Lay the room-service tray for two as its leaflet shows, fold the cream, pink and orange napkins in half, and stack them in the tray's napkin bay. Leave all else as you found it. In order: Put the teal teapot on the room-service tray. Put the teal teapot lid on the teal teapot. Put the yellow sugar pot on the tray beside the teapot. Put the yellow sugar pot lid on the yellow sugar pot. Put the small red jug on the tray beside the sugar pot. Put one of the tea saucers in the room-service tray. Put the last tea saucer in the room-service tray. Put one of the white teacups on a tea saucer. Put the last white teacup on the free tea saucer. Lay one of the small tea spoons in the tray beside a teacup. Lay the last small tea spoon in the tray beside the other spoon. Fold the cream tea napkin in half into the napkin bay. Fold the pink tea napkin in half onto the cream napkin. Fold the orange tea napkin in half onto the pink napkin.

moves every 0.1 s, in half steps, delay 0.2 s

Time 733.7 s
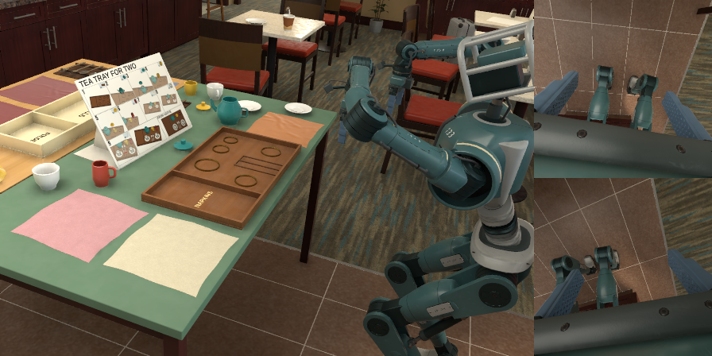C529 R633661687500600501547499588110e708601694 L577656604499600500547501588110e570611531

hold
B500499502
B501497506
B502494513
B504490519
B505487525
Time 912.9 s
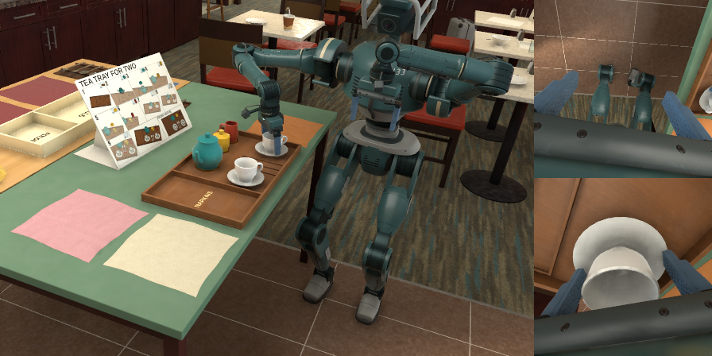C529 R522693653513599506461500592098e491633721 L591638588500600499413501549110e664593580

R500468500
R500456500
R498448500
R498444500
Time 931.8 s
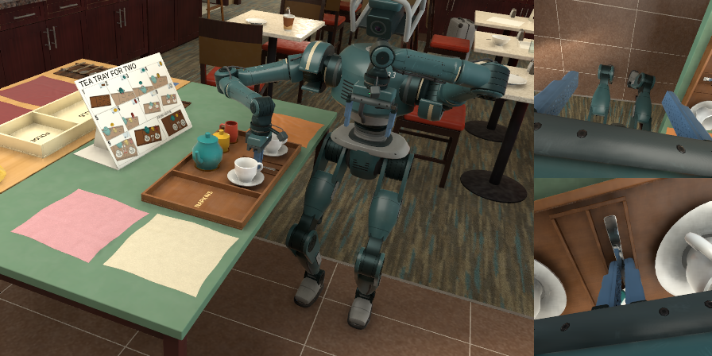C529 R510697621500600500466500406007e478646688 L585638577500600499410501544110e659593573

hold
hold
R499500496
hold
hold
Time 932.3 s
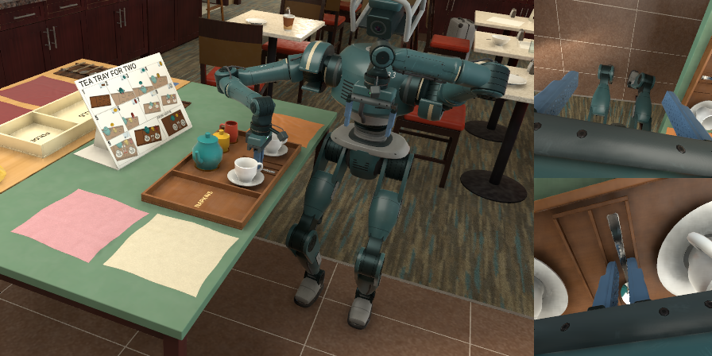C529 R511697621500600500466500406013e478646688 L585638577500600499410501544110e659593573

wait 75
R499500496498500500497
hold
hold
hold
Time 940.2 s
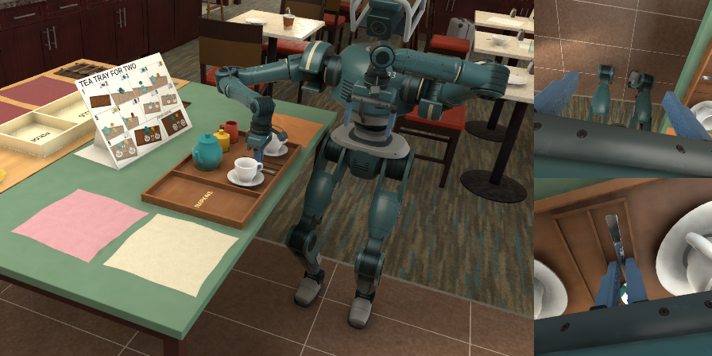C529 R510697621500600500466500406010e478646688 L585638577500600499410501544110e659593573

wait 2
R500500500500500500503
R500496500
R500492498
R500488498
R500486498
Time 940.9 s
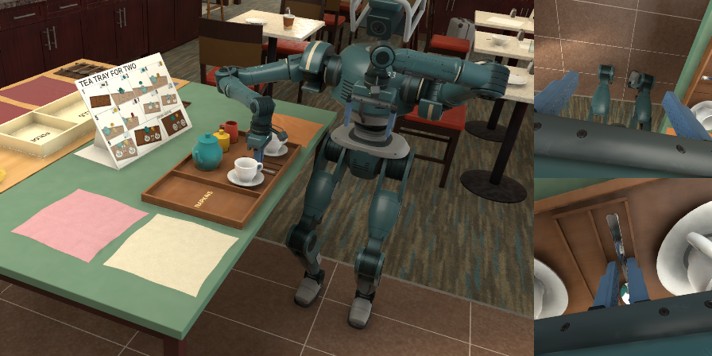C529 R511697621500600500466500406012e478646688 L585638577500600499410501544110e659593573

R500488500
R498488500
R500490500
hold
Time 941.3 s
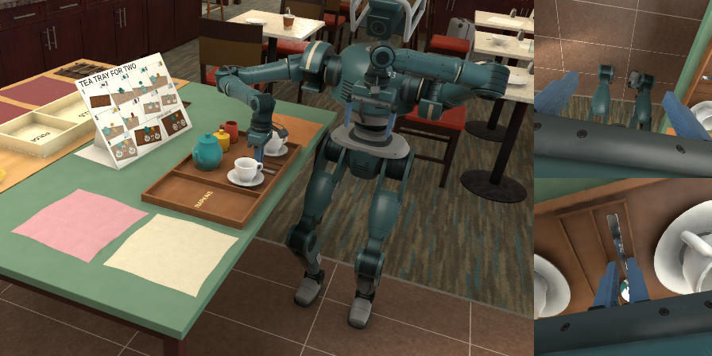C529 R511695621500600500466500406013e478646688 L585638577500600499410501544110e659593573

hold
hold
R500490500
R500476500500500500505
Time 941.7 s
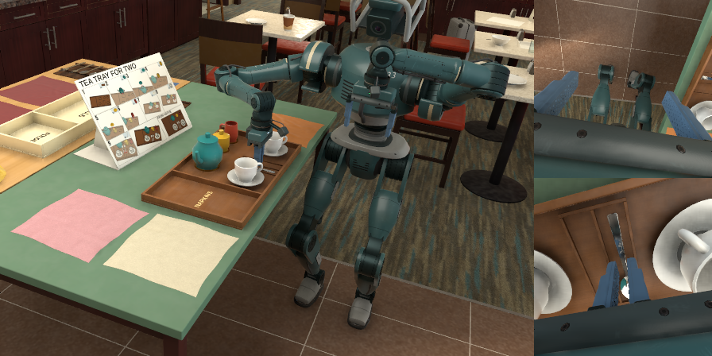C529 R511693621500600500466500406013e478645688 L585638577500600499410501544110e659593573

R500458500
R500442502500500500512
R498426508
R494420519500498500500
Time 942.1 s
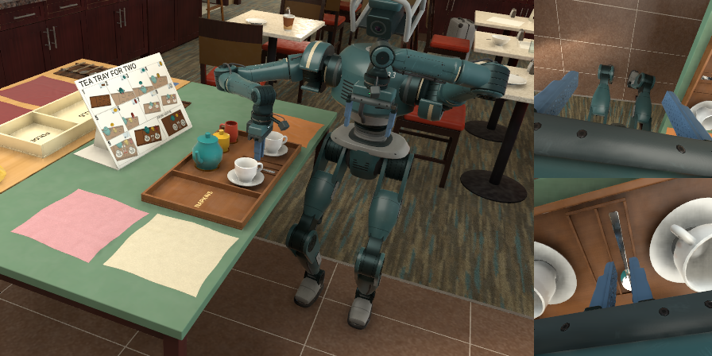C529 R511685621500600500466500406025e478643687 L585638577500600499410501544110e659593573

R487436546500490500500
R481460574500482500500
R479480587500478500500
R476494591502478500500
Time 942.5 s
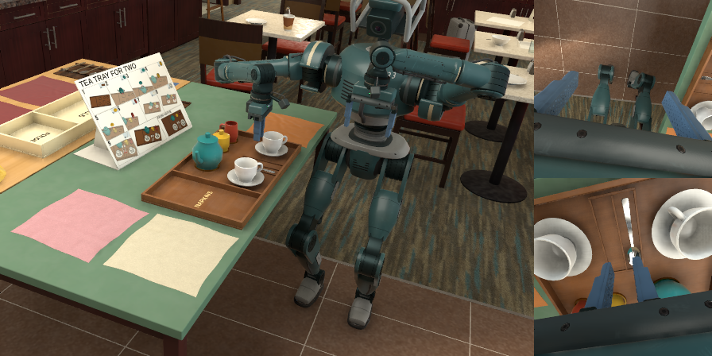C529 R508671630500600499472499404025e477636696 L585638577500600500410501544110e659593573

R475498593502480500500
R475498593500480500500e539458622
R475498593500480498500e551458620
R475498593500480498500e567458615
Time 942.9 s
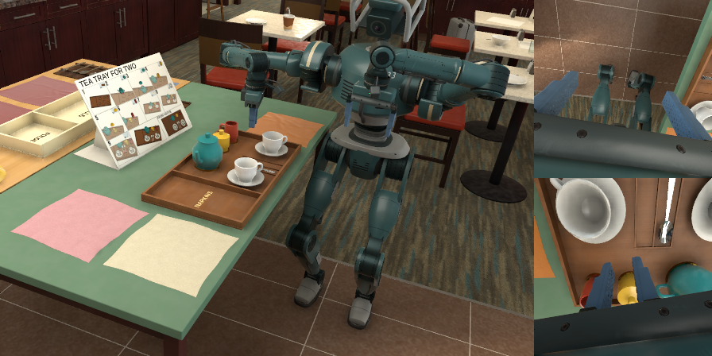C529 R502670651499600499488499401025e482628722 L585638577500600500410501543110e659593573

R475496593500480500500e578462609
R475498595500478500500e588468599
R473498593500478500500e595470588
R471498592500478500500e594480572
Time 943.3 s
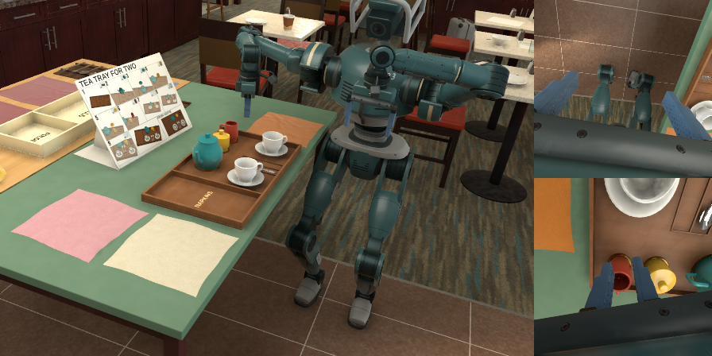C529 R498669668500600499502499400025e493621741 L585638577500600500410501544110e659594573

R464500587502476500500e582492557
R455502581500470500500e569500542
R446506577500466500500e553504529
R442506574500466502500e541508520
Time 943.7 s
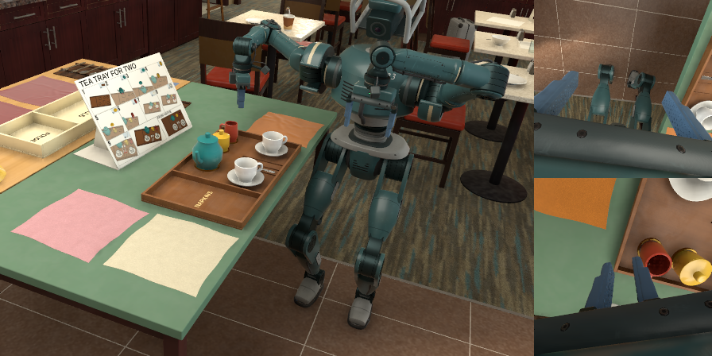C529 R489669690500600499523499403025e517617760 L585638577500600500410501544110e659594573

R441506572502466502500
R441506572502466500500
R441506572500466500500
R441506572500464502500e507510504
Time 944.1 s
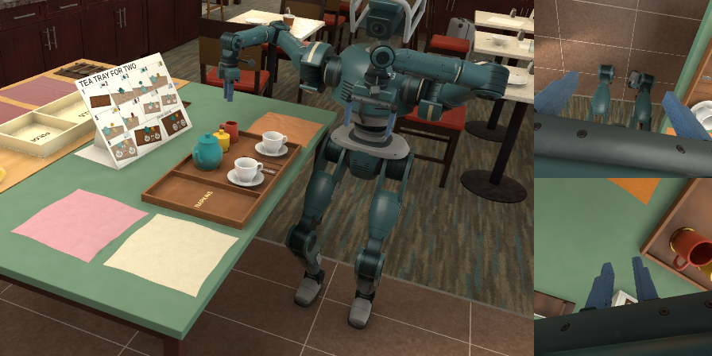C529 R477671704500600500544499410025e523618763 L585638577500600499410501544110e659593573

R441506572502464502500e502512502
R441506572502466500500e494508499
R439506571500466500500e487506495
R439506569500466502500e485508495
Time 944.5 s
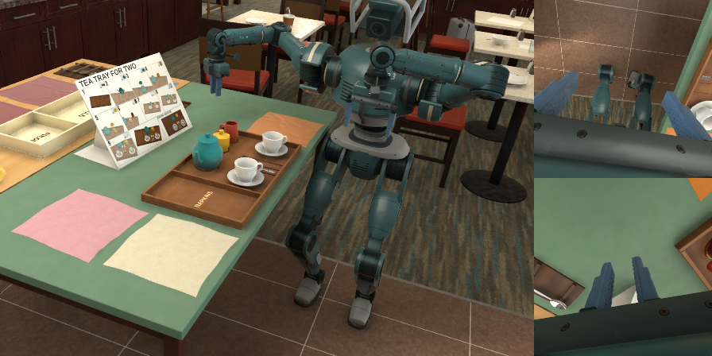C529 R464672720500600500565500424025e525620764 L585638577500600499410501544110e659594573

R436510565500466502500
R431514558500468502500
R424520546502472502500
R417524539502474502500
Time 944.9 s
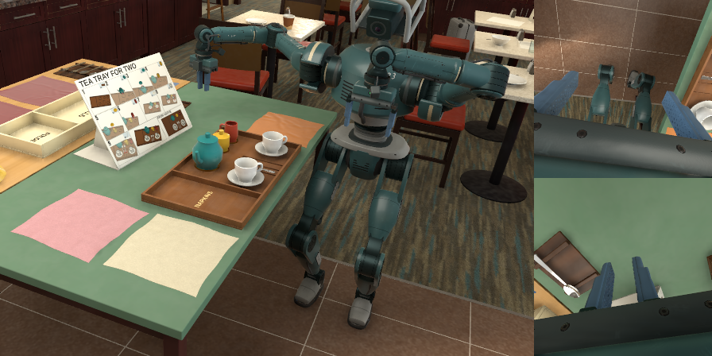C529 R448674736501600499584499445025e519622761 L585638577500600499410501544110e659593573

R412526531502476500500e429516455
R413528528500478500500e425520446
R416530524500478502500e427516438
R420530523502478502500e427518428
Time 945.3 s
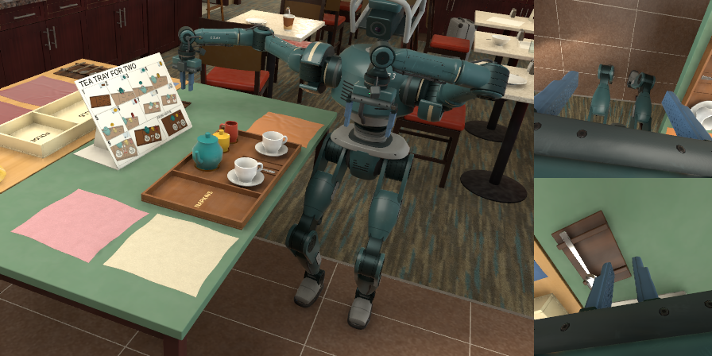C529 R430680744501600499592499461025e504625752 L585638577500600499410501544110e659594573

R438538516502484502500
R457546510500492502500
R475540505
R488528500502498502500
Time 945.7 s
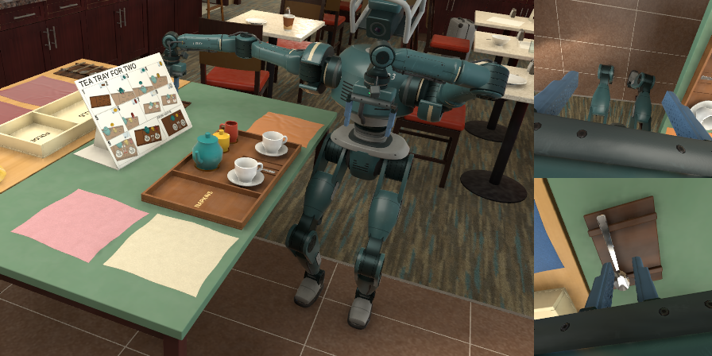C529 R417687748501600499596499472025e493628740 L585638577500600499410501544110e659594573

R496516499
hold
hold
R500504498
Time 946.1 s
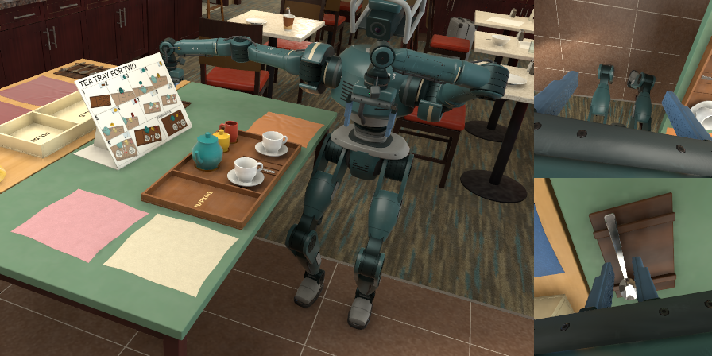C529 R415692749500600500596500473025e488630734 L585638577500600499410501544110e659594573

R500510500
R500514502
R500514500
R502512500
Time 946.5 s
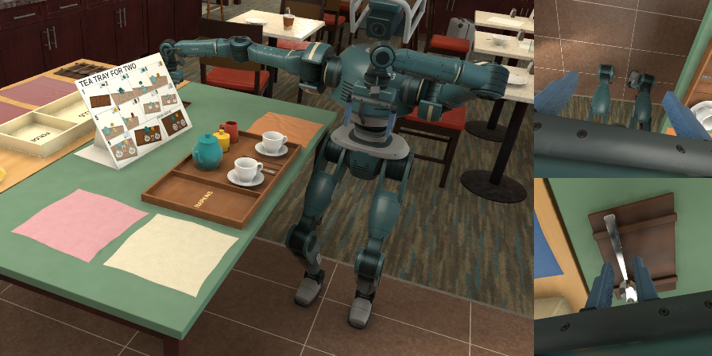C529 R415694749500600500596500473025e488630734 L585638577500600499410501544110e659594573

R500510500
R500506500
hold
hold
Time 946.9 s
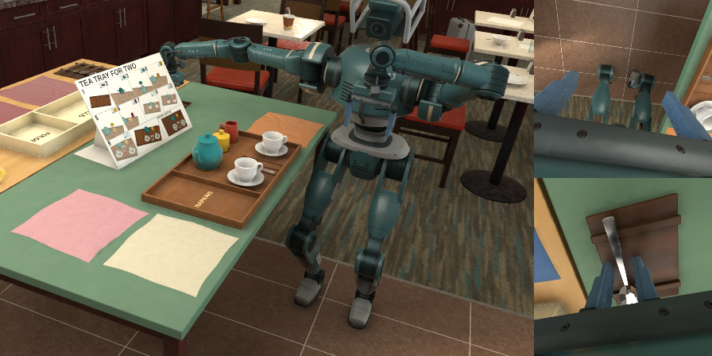C529 R415696749500600500596500473025e488631734 L585638577500600499410501544110e659594573

hold
R500502502
R500504502
R500506500
R500508498
